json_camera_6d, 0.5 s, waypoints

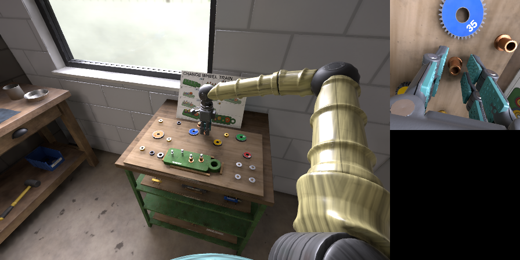R 61 -2 989, 0 77 64, 27 -62 74, 32. Base. Head -29 40. Camera 675, 0 -77 -64
{"arm": {"position": [0.061, -0.002, 0.989], "rotation": [-0.961, -0.174, 0.213, 0.275, -0.618, 0.737], "gripper": 0.032}, "base": [0.000, 0.000, 0.000], "head": [-0.513, 0.695]}

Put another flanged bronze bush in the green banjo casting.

{"arm": {"position": [0.061, 0.000, 0.990], "rotation": [-0.962, -0.174, 0.212, 0.275, -0.618, 0.737], "gripper": 0.000}, "base": [0.000, 0.000, 0.000], "head": [-0.512, 0.694]}
